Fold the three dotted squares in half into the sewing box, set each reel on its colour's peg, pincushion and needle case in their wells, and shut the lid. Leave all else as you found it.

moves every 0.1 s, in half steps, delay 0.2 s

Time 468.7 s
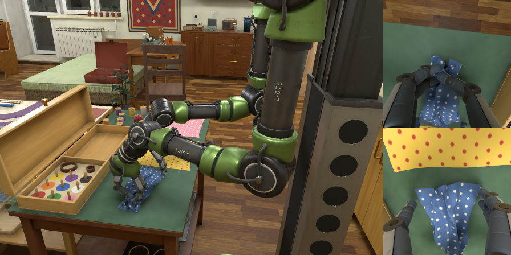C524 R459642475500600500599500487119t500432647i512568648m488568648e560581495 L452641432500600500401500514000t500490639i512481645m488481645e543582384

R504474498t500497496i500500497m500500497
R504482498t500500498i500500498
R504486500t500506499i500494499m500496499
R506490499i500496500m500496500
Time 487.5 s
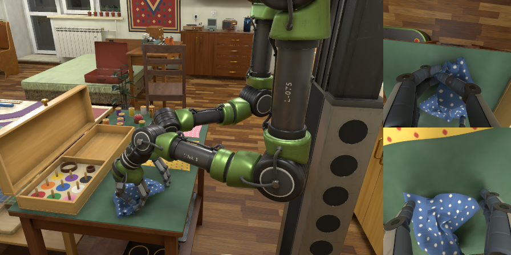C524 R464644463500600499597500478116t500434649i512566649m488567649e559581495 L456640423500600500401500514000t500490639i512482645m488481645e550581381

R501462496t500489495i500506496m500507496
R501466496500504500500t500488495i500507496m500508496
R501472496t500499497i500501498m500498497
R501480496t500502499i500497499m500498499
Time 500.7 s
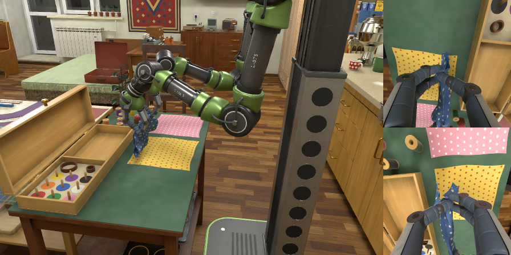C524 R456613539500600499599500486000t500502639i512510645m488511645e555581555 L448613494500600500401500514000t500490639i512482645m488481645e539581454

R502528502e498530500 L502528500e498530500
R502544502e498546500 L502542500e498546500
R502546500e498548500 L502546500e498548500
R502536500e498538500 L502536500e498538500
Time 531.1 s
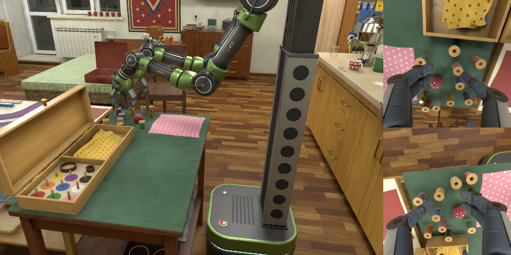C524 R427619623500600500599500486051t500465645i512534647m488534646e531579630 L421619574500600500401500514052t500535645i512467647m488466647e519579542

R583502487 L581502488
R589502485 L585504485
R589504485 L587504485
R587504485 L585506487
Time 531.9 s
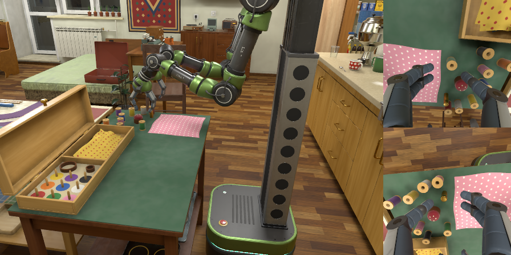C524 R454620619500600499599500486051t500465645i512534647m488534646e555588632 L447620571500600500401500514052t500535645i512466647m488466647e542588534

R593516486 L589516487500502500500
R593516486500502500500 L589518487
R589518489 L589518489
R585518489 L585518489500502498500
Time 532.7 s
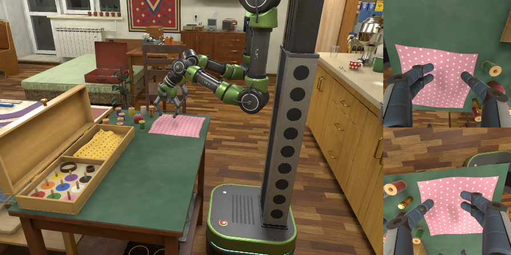C524 R483626615500600499599500485051t500465645i512534647m488534646e582590638 L475626568500600500401500515052t500535645i512466647m488466647e567590522

R530506496 L530506496
R516502498
hold
hold
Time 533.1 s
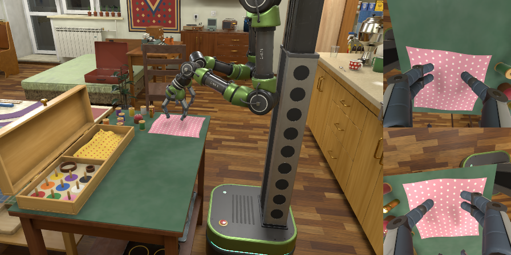C524 R490627614500600499599500484051t500465645i512534647m488534646e587589640 L482628567500600500401500516052t500535645i512466647m488466647e571589519

hold
hold
R504514499 L502514500
R506530501 L502528500
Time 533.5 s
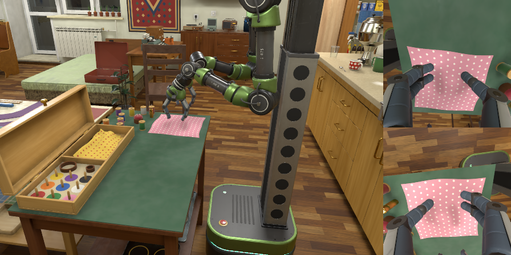C524 R491628614501600499599499484051t500465645i512534647m488534646e588589640 L483628567500600500401500516052t500535645i512466647m488466647e572589519

R508548501500502500500 L502546500
R508556503 L502554500
R508556501 L502556500
R506552501 L502552500
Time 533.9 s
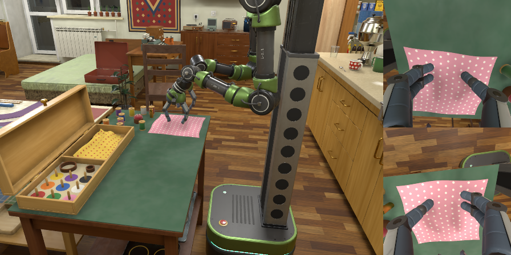C524 R492633614501600499599499484051t500465645i512534647m488534646e589589640 L483633567500600500401500516052t500535645i512466647m488466647e572589518

R506542499 L502542500
R504534499 L502532498
R502526500 L502526498
R502522500 L502522500
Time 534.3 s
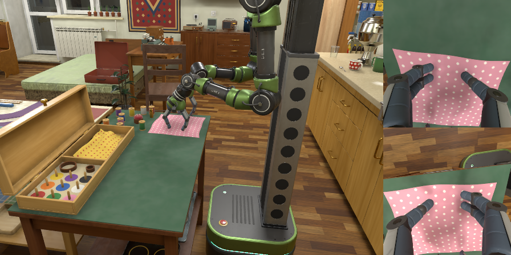C524 R492642614501600499599499483051t500465645i512534647m488534646e590589641 L483642567500600500401500516052t500535645i512466647m488466647e573589518

R502516500 L502518500
R502512500 L502512500
hold
hold
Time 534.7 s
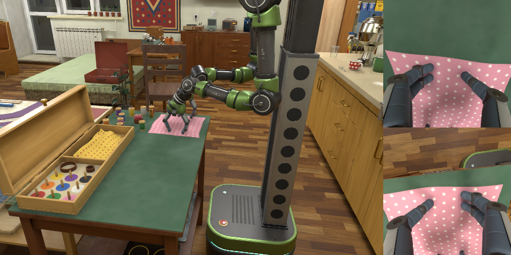C524 R492645614501600499599499483051t500465645i512534647m488534646e591589641 L483645566500600500401500516052t500535645i512466647m488466647e573589518

Lm500499500
Li500499500
hold
Lm500499500
Rt500505500i500495500m500495500 Lt500495500i500505500m500505500
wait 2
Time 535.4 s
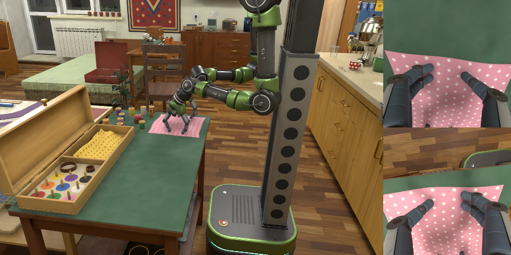C524 R492645614501600499599499483051t500465645i512534646m488534646e590589641 L483645566500600500401500516052t500535645i512466646m488466646e573589518

Rt500505500i500495500m500495500 L500504500t500495500i500505500m500505500
R500504500t500505500m500495500 Lt500495500m500505500
Ri500499500 Lt500495500i500505500
Rt500505500m500495500 Lt500495500m500505500
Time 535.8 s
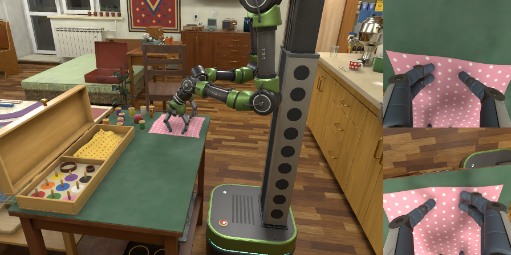C524 R493645614501600499599499483044t500469645i512533647m488528646e590589641 L483645566500600500401500516044t500530645i512468646m488468647e573589518

Rt500505500m500495500 Lt500495500
Rt500505500i500499500 Lt500495500i500505500m500505500
Rt500501500m500495500 Lt500495500i500501500m500501500
Rm500496500 Lt500495500i500499500
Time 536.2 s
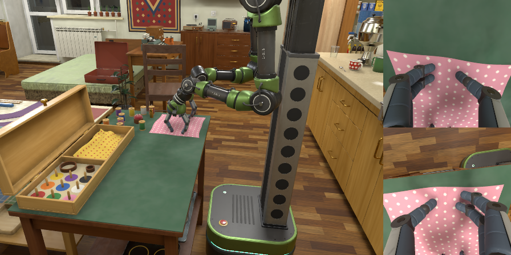C524 R492645614500600499599500483039t500472646i512534647m488522646e590589641 L483645566501600500401501516038t500524645i512469647m488468647e573589518

Ri500499500m500496500 Lt500495500
Rm500495500 Lt500495500m500501500
Lt500495500m500501500
Rm500495500 Lt500494500m500501500
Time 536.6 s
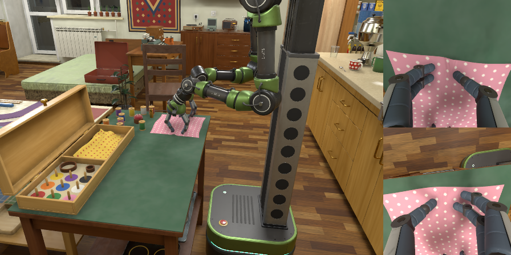C524 R492645614500600499599500483037t500472646i512534647m488517646e590589641 L483645566500600500401500516034t500519646i512468647m488467647e573589518

Rm500495500 Lt500494500m500501500
Rm500495500 Lt500493499
Rm500495500 Lt500493499
Rm500495500 Lt500493499
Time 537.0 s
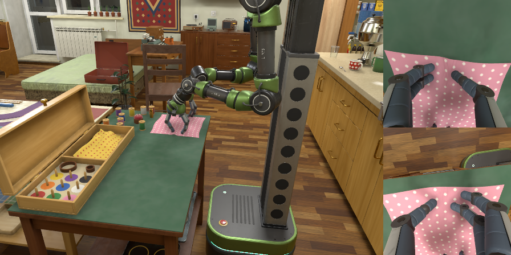C524 R492645614500600499599500483034t500472646i512534647m488511647e590589641 L482645567499600500401499516031t500516646i512468647m488467647e573589518

Rm500495500 Lt500493499
Rm500495500 Lt500494499
Rm500495500 Lt500493497i500505499m500505499
Rm500495500 Lt500482491i500515497m500515497
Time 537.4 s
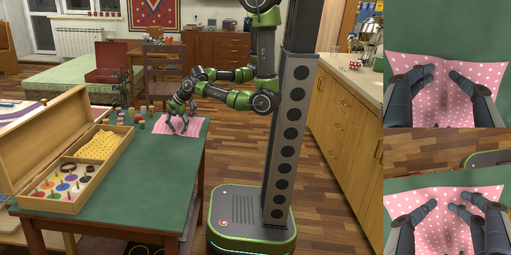C524 R492645614500600499599500483031t500472646i512534647m488506647e590589641 L482645567499600500401499516026t500511646i512468647m488467647e573589518

Rt500501500m500499500 Lt500473483i500524493m500525493
Rt500514496i500489498m500491495 Lt500474483i500524492m500524492
Rt500526490i500480495m500483490 Lt500483489i500518494m500519494
Rt500533485i500473492m500478486 Lt500490495i500515495
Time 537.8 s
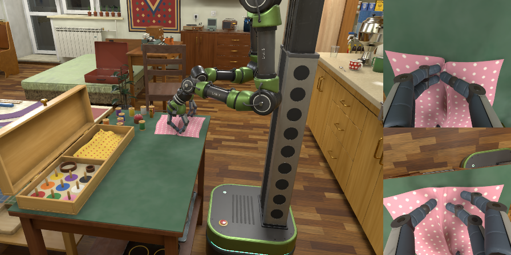C524 R492645614500600499599500484030t500471646i512533647m488504647e591589641 L483646566500600500401500516000t500492636i512482644m488482643e573589518

Rt500524488i500476493m500481489 Lt500491496i500512496m500512496
Rt500521490m500480490 Li500513496m500512496
Ri500493499 Lt500489494i500514495m500513495
Rt500520490 Lm500514495
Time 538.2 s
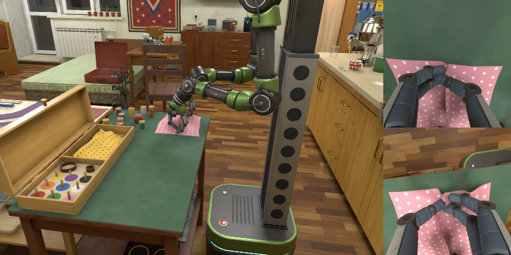C524 R492646614501600499599499483000t500489640i512508640m488497643e590589641 L483646566500600500401500516000t500487635i512488643m488487643e573589518

Rt500521490i500494499m500480488 Lt500515511i500498504m500498504
Rt500521489i500493498 Lt500515510
Rt500522488i500492497m500479487 Li500500503m500500503
Li500503501m500503501
L502500500i500504500m500504500
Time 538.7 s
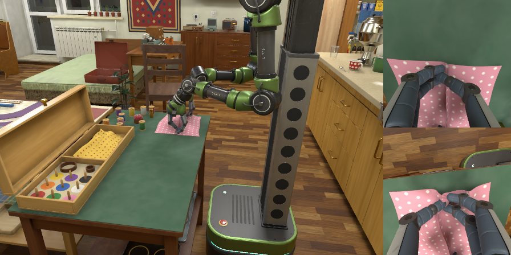C524 R492646614500600499599499483000t500490641i512508642m488497645e590589641 L483645566500600500401500516000t500492641i512488646m488487646e573589518

R500500500 L500500500i500505500m500505500
Li500505500m500505500
Li500506500m500506500
Li500502499m500506499
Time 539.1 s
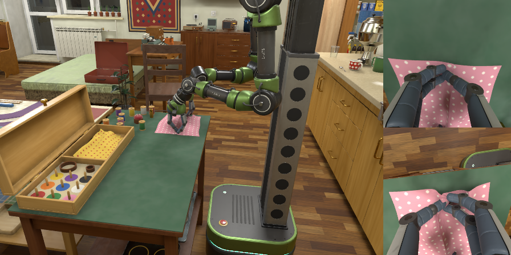C524 R492646614500600499599499483000t500490641i512508642m488497645e590589641 L483645566500600500401500516000t500500645i512490647m488490647e573589518

Lm500507499
Lm500507499
Lt500492496i500509497m500509496
Lt500481488i500518492m500518490
Lt500472479i500525486m500526484
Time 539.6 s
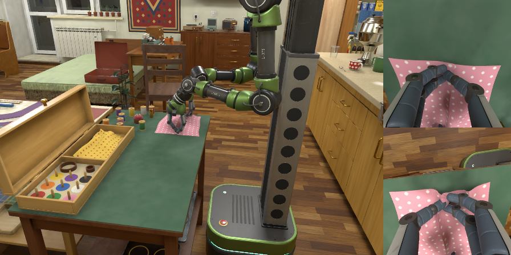C524 R492646614501600499599499483000t500490641i512508642m488497645e590589641 L483645566500600500401500516000t500501645i512491647m488493648e573589518

Lt500472479i500524486
Lt500475481i500522487
Lt500478484i500519489m500519489
hold
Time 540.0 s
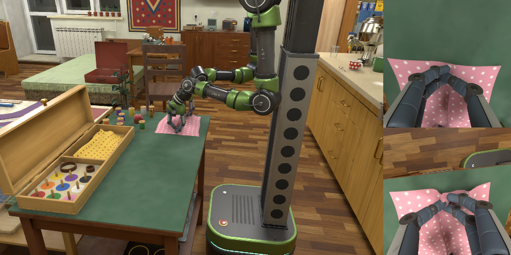C524 R492646614501600499599499483000t500490641i512508642m488498645e590589641 L483645566500600500401500516000t500494641i512498644m488500644e573589518

R502500500
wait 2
L502492500t500480485i500518490m500518489
L502486500t500489492i500511494m500511494
L502486500t500508501i500497500m500496500
Lt500518504i500490502m500489502
Lt500517504m500489502
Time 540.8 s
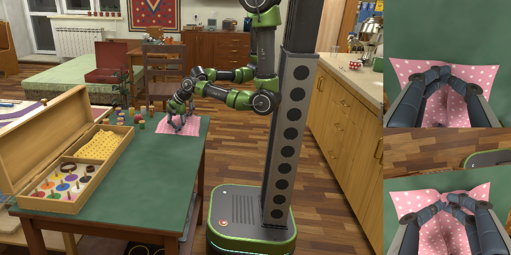C524 R492646614501600499599499483000t500490641i512508642m488498645e590589641 L483644566500600500401500516000t500496642i512497644m488499644e573589518

L500498500
hold
Lt500506501i500495501m500495501
Lt500504500m500496500
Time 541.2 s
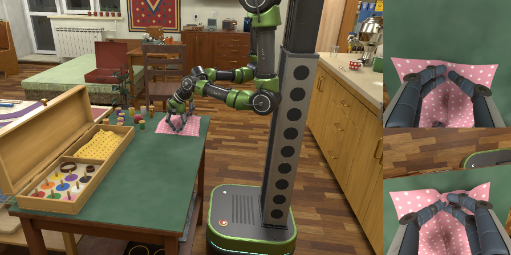C524 R492646614501600499599499483000t500490641i512508642m488498645e590589641 L483643566500600500401500516006t500512645i512489646m488489646e573589518

L500498500t500504500i500495500m500495500
Lt500505500i500494500m500494500
L498498500i500496500m500496500
Lt500506500i500494500m500494500
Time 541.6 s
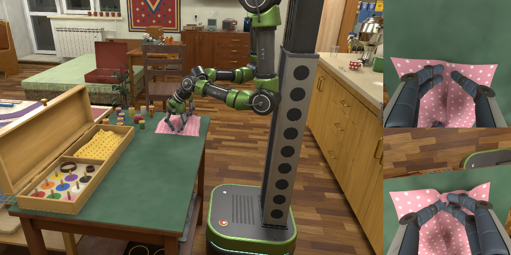C524 R492646614501600499599499483000t500490641i512508642m488497645e590589641 L482643566500600500401500516016t500517645i512484646m488484646e573589518

L498498500m500496500
Lt500504500i500496500m500496500
hold
L500500500
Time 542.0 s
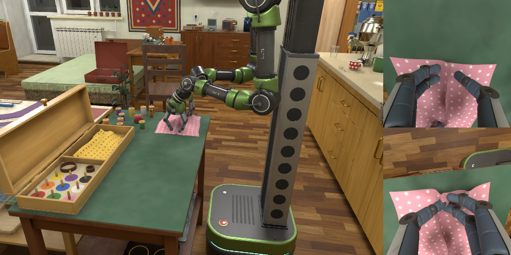C524 R492646614501600499599499483000t500490641i512508642m488497645e590589641 L482643567500600500401500516027t500523645i512478646m488478646e573589518

hold
L500506500
L502512500
L502516500
L502516500t500501500i500499500m500499500
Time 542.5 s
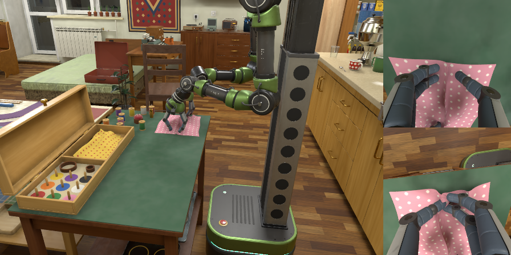C524 R492646614501600499599499483000t500490641i512508642m488497645e590589641 L482644567500600500401500516030t500524646i512477646m488477646e572589518

hold
Lt500503500i500497500m500497500
Lt500504500
Lt500507501i500494501m500494501
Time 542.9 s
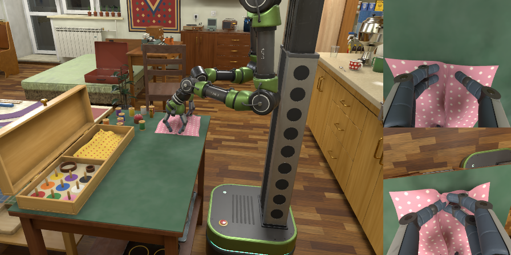C524 R492646614500600499599499483000t500490641i512508642m488497645e590589641 L482645567500600500401500516030t500524645i512477646m488477646e572589518

Lt500508501i500493501m500493501
L504506499t500508501i500492501m500493501
Lt500508501m500493501
Lt500510501i500490501m500490501
Lt500510501i500490501m500489501
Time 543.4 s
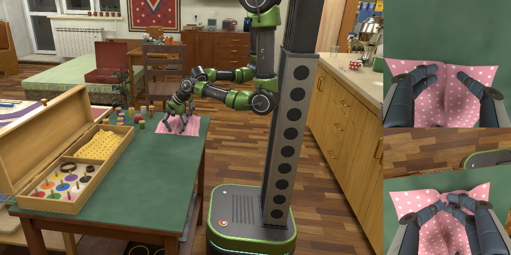C524 R492646614501600499599499483000t500490641i512508642m488497645e590589641 L481645567500600500401500516037t500528645i512474646m488474646e572589518

Lt500509501i500490501m500489501
Lt500508501i500491501m500490501
Lt500510500i500488501m500488501
Lt500510500m500489501
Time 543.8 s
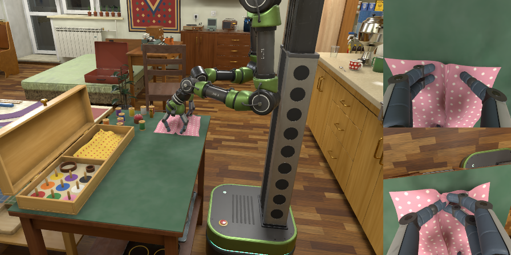C524 R492646614500600499599499483000t500490641i512508642m488497645e590589641 L482645567500600500401499516048t500534645i512468646m488468646e572589518

Lt500511500i500486501m500487500
Lt500508500i500486501m500486500
Lt500509500i500482500m500483500
Li500482500m500485500
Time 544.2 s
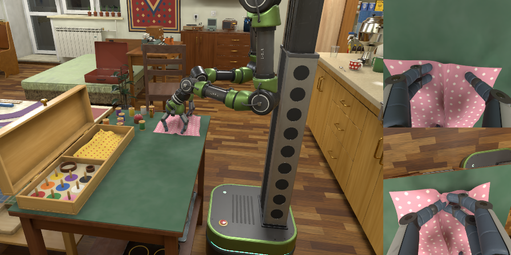C524 R492646614501600499599499483000t500490641i512508642m488497645e590589641 L481645567500600500401500516065t500544645i512463646m488462646e572589518

Lt500508499i500478499m500486499
Lt500502500i500481499
L508506497i500480498m500489499
Lt500498500m500493499
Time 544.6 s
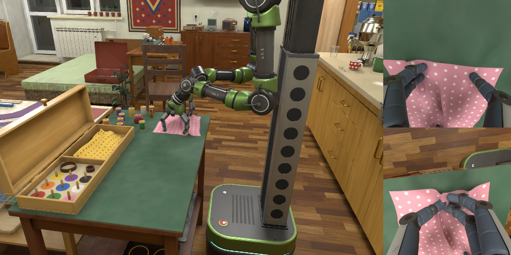C524 R492646614501600499599499484000t500490641i512508642m488497645e590589641 L481645567500600500401500516088t500554645i512450646m488445646e572589519

L508506497t500495501i500501501m500504501
Lt500486500i500519501m500515501
Lt500474498i500531500m500524501
Lt500463494i500537497m500532499
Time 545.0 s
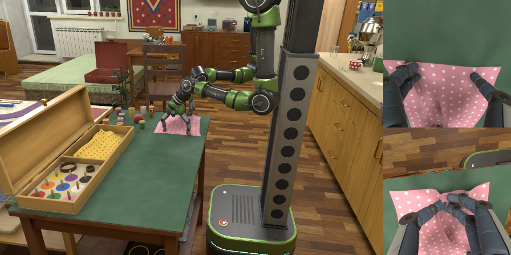C524 R492646614501600499599499484000t500490641i512508642m488497645e590589641 L482646567500600500401500516091t500552645i512443646m488444646e572589518

Lt500472495i500528498m500526499
Lt500493499i500510500m500515500
Lt500520504i500485502m500500501
Lt500533504i500473502m500490500
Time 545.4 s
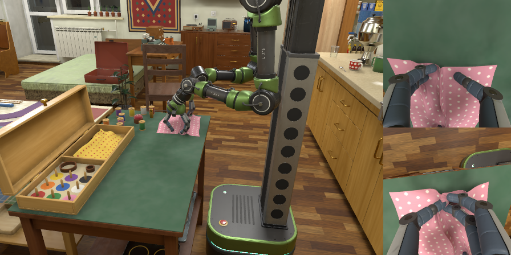C524 R493646614500600499599500484000t500490641i512508642m488497645e590589641 L483646566501600500401501516035t500519641i512475644m488458646e573589518

Lt500529502i500476501m500489500
Lt500523501i500479500m500489500
Lt500516499i500480499m500491499
Lt500505500i500480499m500493500
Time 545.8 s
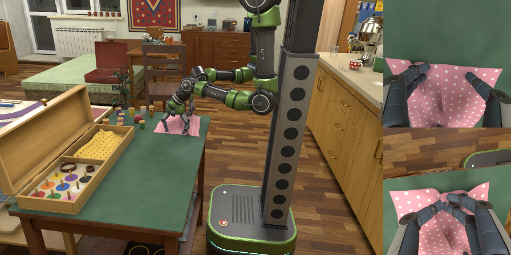C524 R492646614501600499599499483000t500490641i512508642m488498645e590589641 L481645567500600500401500516080t500551645i512458646m488450647e572589518

Lt500499500i500481499
Li500482499
Lt500499500i500483498m500497500
Li500484498m500498500
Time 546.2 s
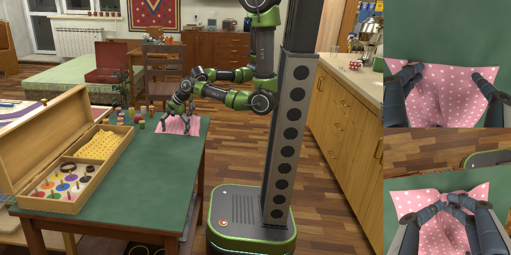C524 R492646614501600499599499483000t500490641i512508642m488498645e590589641 L481645567500600500401500516093t500556645i512447646m488444647e572589518

Li500490498
Li500506501
Lt500495501m500503501
Lt500489501i500512503m500508501
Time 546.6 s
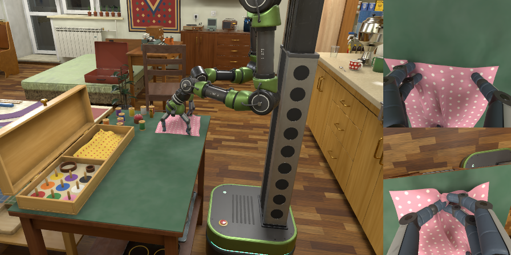C524 R492646614501600499599499483000t500490641i512508642m488498645e590589641 L482646567500600500401500516100t500556645i512434645m488444646e572589518

Lt500484501i500512503m500512501
Lt500488500i500508501m500510500
L504506498t500493500i500506501m500508501
L504498498t500499500i500505500m500503500
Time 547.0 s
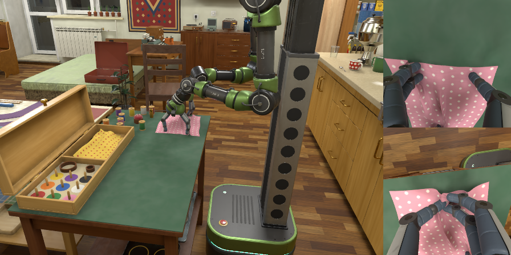C524 R493646614500600499599499483000t500490641i512508642m488498645e590589641 L482645567500600500401500516084t500547646i512443647m488449647e572589518

L502490498t500504500m500500501
L502482500t500507500m500498500
L502476500
L504480499
